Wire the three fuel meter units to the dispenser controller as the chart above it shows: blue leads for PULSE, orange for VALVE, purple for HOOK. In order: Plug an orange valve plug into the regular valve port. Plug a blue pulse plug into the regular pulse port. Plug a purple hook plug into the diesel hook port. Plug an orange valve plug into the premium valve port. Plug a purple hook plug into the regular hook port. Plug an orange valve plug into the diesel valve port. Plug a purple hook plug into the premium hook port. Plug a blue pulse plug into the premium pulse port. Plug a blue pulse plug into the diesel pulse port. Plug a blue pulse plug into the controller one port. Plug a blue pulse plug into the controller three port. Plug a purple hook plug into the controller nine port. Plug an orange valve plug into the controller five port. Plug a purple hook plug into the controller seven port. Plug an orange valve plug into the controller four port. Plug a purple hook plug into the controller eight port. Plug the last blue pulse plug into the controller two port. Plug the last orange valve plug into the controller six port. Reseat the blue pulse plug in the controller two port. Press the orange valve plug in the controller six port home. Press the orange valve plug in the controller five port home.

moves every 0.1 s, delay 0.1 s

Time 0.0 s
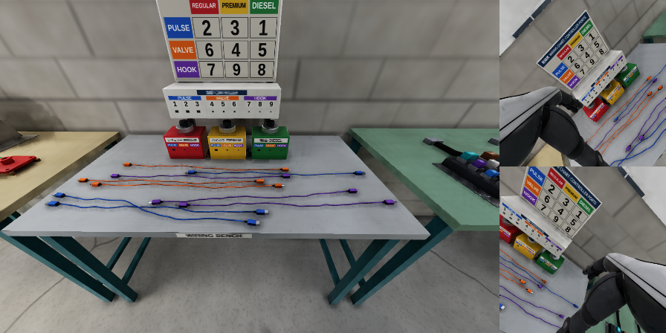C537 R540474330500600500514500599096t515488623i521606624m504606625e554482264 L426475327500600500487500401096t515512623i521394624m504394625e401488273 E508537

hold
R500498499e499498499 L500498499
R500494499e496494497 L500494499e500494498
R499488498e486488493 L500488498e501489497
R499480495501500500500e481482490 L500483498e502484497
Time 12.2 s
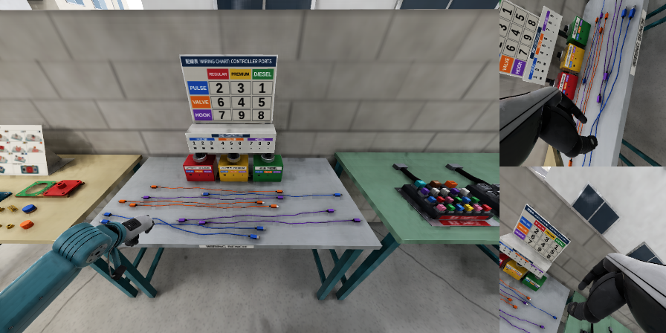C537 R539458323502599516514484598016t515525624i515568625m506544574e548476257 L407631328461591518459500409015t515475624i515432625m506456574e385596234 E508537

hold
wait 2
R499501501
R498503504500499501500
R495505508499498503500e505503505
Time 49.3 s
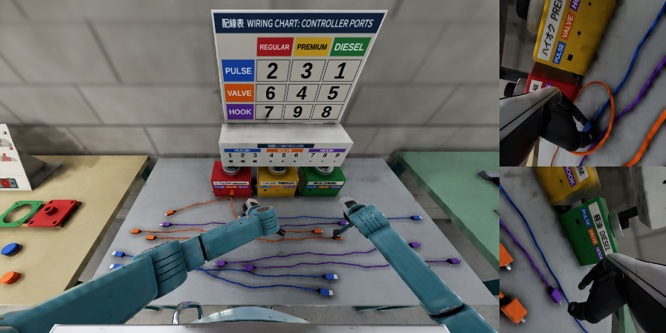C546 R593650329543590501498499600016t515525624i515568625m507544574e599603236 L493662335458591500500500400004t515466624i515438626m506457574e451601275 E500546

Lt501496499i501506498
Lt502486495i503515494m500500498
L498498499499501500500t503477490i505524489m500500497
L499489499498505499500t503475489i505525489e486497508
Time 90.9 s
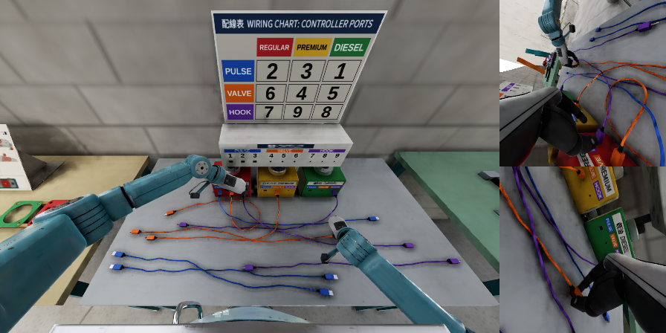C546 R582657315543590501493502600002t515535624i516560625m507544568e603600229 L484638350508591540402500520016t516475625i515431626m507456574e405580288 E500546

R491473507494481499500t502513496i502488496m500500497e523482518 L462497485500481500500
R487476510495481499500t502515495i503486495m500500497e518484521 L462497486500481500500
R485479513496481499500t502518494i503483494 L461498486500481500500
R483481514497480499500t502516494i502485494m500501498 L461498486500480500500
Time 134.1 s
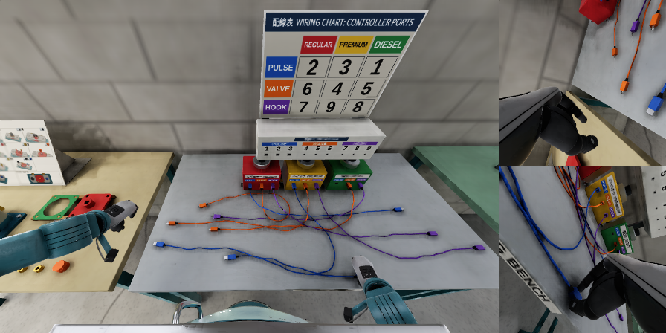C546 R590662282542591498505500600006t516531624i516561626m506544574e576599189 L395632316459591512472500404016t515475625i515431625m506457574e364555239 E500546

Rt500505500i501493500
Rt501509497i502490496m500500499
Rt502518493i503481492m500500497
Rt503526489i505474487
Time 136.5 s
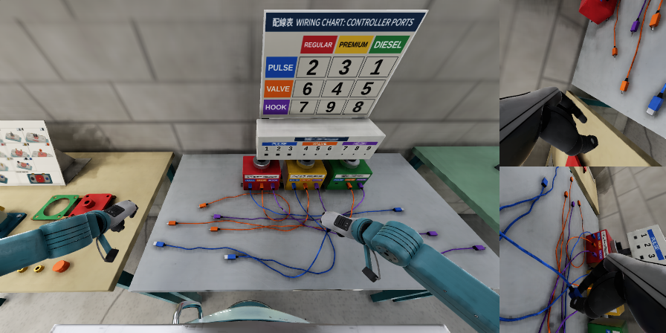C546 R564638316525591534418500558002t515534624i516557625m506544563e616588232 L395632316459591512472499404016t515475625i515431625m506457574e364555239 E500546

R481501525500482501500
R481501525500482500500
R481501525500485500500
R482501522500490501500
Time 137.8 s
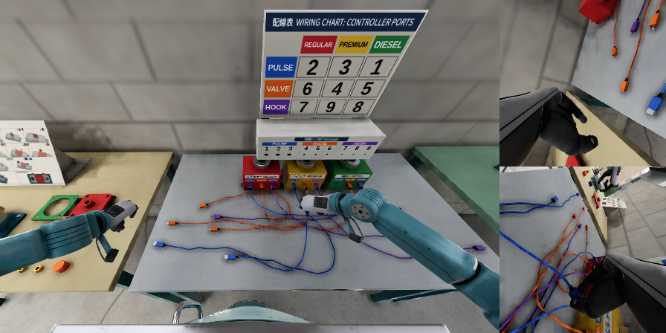C546 R552639332512591540404500529002t515534624i516557625m506545563e612590250 L395632316459591512472500404016t515475625i515431625m506457574e364555239 E500546

B502488500
B504476500
B505464501
B506454501
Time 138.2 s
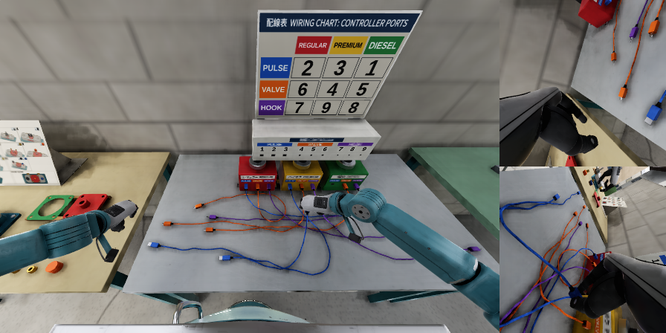C546 R552639332512591540404500529002t515534624i516557625m506545563e612590250 L395632316460591512472500404016t515475625i515431625m506457574e364554239 E500546

B507446501
B508441501
B509439501
B509440501
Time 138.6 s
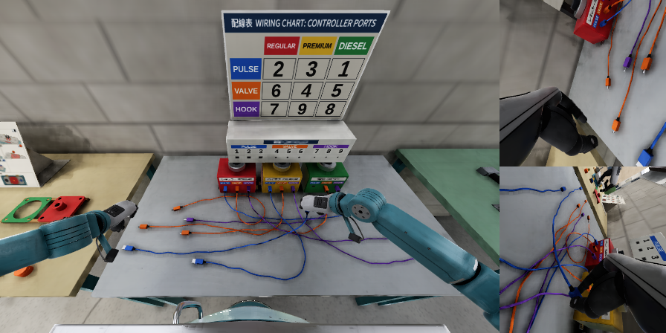C546 R552639332512591540404500529002t516534624i516557625m506545563e612590250 L395632316459591512472500404016t515475625i515431625m506457574e364555239 E500546

B508442501
B507447500
B506455500
B505465501
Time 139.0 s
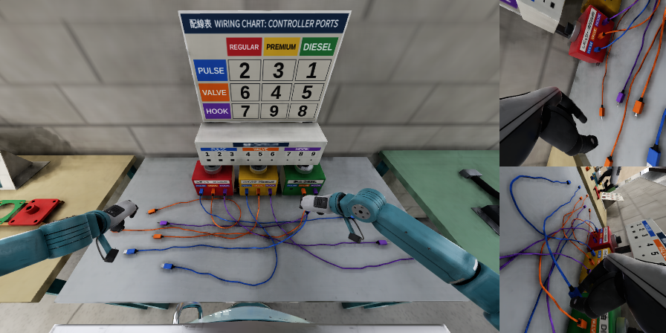C546 R552639332511591540404499529002t516534624i516557625m506545563e611590250 L395632316459590512472499404016t515475625i515431625m506457574e363555239 E500546

B504476501
B502488500
hold
hold
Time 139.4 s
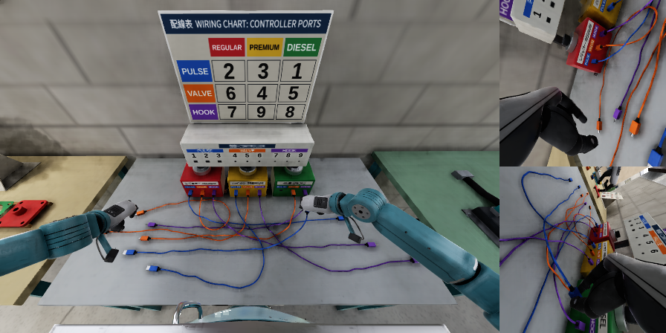C546 R552639332511591540404499529002t516534624i516557625m506545563e612590250 L395632316459591512472499404016t515475625i515431625m506457574e363555239 E500546

hold
hold
hold
hold
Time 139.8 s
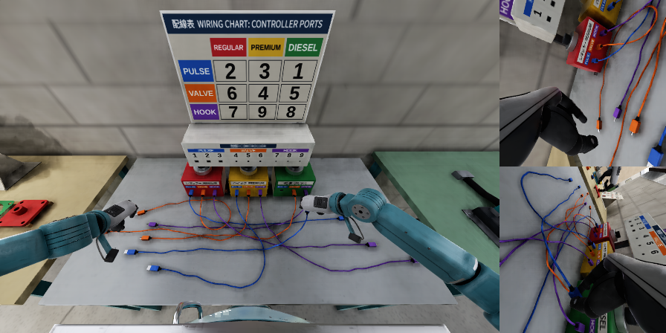C546 R552639332512591540404500529002t516534624i516557625m506545563e612590250 L395632316459591512472500404016t515475625i515431625m506457574e364555239 E500546

hold
hold
hold
hold
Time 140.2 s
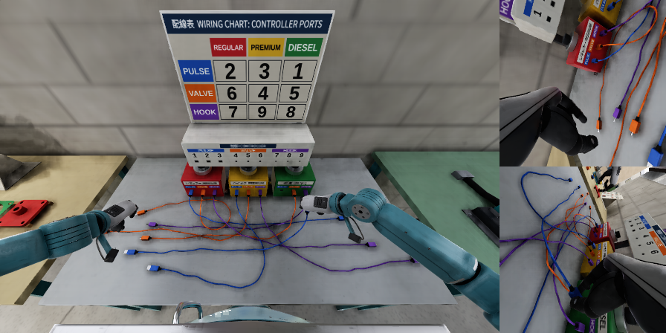C546 R552639332512591540404500529002t516534624i516557625m506545563e612590250 L395632316459591512472500404016t515475625i515431625m506457574e364555239 E500546

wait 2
R490501508500498500500
R479502517500495500500
R469503525500490500500
R464505529500486500500
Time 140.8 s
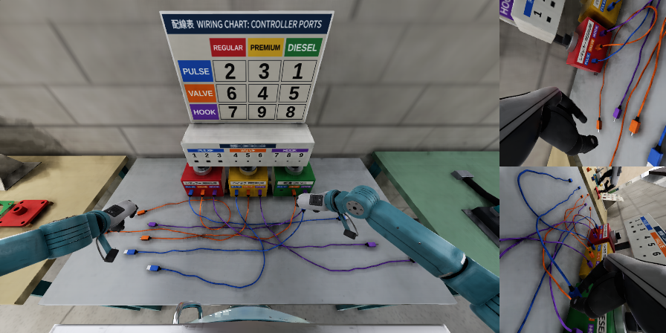C546 R546640336510591541403500524002t516534624i516557625m506545563e606592258 L395632316459591512472499404016t515475625i515431625m506457574e364555239 E500546

R469512532500485500500
R478520531501486500500
R488522525501490500500
R496518517500495500500
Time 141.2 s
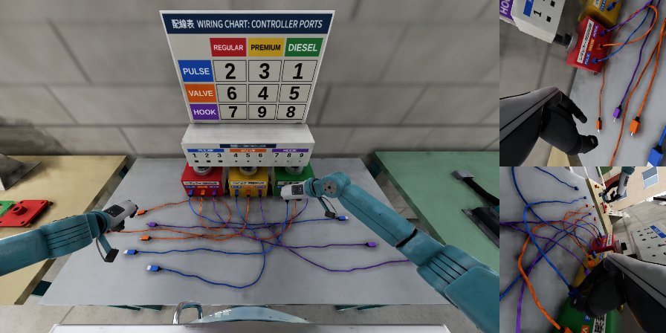C546 R534647350500591542400500502002t516534624i516557625m506545563e593594272 L395632316459591511472499404016t515475625i515431625m506457574e364555239 E500546

R500511508
hold
hold
hold
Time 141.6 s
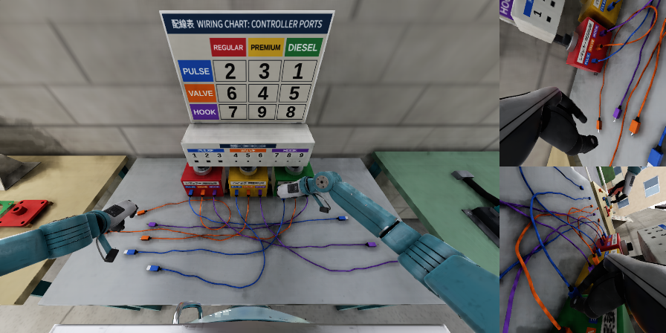C546 R534650353500591542400500500002t516534624i516557625m506545563e591594274 L395632316459591512472500404016t515475625i515431625m506457574e364555239 E500546

hold
R500500503497500502500
R500500506494500504500
R499500507
R499500506
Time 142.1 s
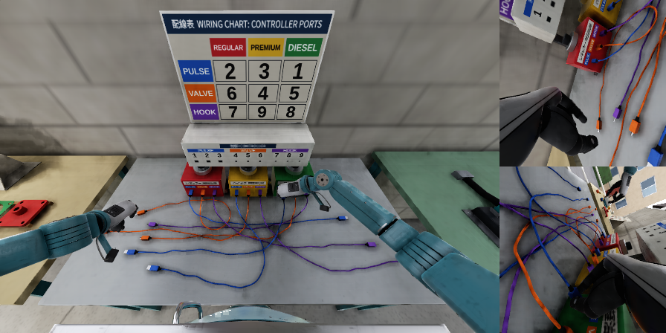C546 R534650354497593537400496501002t516534624i516557625m506545563e589593276 L395632316459591512472499404016t515475625i515431625m506457574e364555239 E500546

R500500506
R500499506500500501500
hold
R501500503500500500500
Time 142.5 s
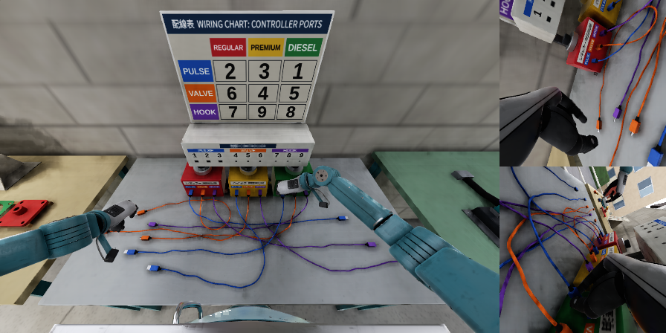C546 R533650356496593537400495500002t516534624i516557625m506545563e588593278 L395632316459591512472500404016t515475625i515431625m506457574e364555239 E500546

R501500502
hold
hold
hold
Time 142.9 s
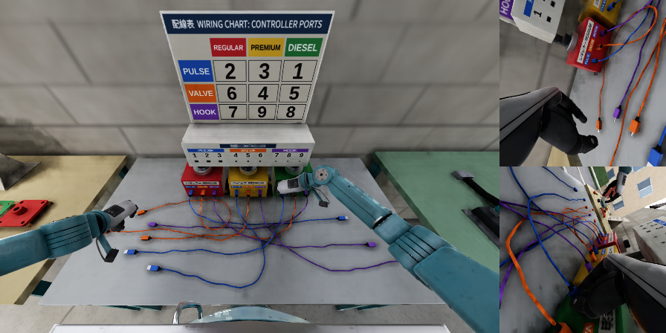C546 R533650356496593536400495500002t516534624i516557625m506545563e587593278 L395632316459591512472500404016t515475625i515431625m506457574e364555239 E500546

R501500504501497500500t503529488i505473487
R502500506501494500500t503529487
R502500507500493500500i505472486
R502500507500493500500t503530487
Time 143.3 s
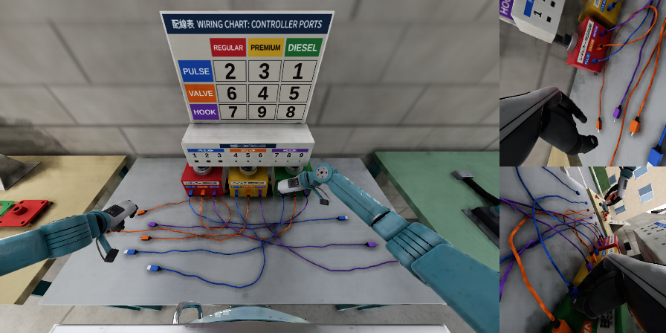C546 R534650357493593536400495493002t517534624i517557626m506545563e586592280 L395632316459591512472500404016t515475625i515431625m506457574e364555239 E500546

R502500507501493500500
R502500508501494500500
R502501508501495499500
R502501509501495499500
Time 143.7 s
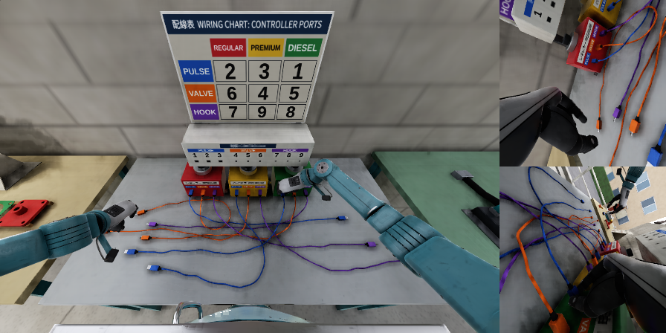C546 R534650359490593535402496483002t519535624i517558626m506545563e583590284 L395632317459591512472500404016t515475625i515431625m506457574e364555240 E500546

R502501510501495500500t500528488
R503501510501495500500
R502501508501496500500
R501501508501497500500t498526488i505470485
